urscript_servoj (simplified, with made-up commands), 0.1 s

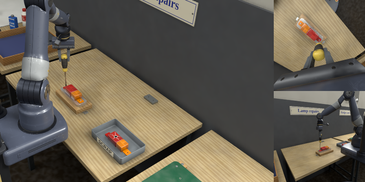R joints -43 28 93 0 59 -16, 366 291 236, 0 1 -100, -86 51 0, 31. Torso joints 589. Base. Camera -383 -1091 1136, 56 60 -57, 76 -64 8
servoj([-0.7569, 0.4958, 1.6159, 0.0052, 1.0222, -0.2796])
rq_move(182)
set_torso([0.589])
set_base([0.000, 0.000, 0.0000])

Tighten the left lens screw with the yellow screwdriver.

servoj([-0.7553, 0.4951, 1.6157, 0.0077, 1.0269, -0.7886])
rq_move(204)
set_base([0.000, 0.000, -0.0001])
